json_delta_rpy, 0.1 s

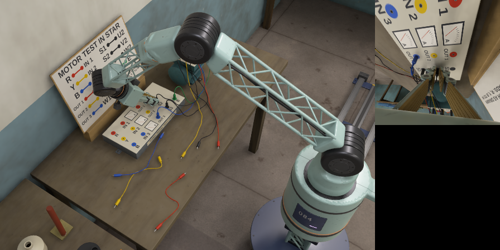R 77 -810 877, -61 15 -77, -25 -97 0, 10. Base. Camera 1029 17 2281, -51 -35 -78, -55 83 -1

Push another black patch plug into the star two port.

{"arm": {"rotation": {"roll": -0.4, "pitch": 0.3, "yaw": 0.0}, "grip": 0.14}}
